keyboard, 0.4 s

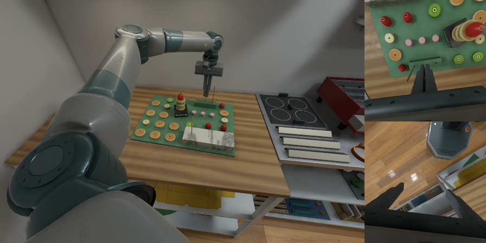R 463 340 19, 0 100 0, -68 0 73, 128. L 126 483 709, 0 100 0, -98 0 21, 3. Base. Head 47 44. Camera 578, 0 70 72, 100 0 0

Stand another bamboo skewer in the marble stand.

L> a1 r38 s2 x3
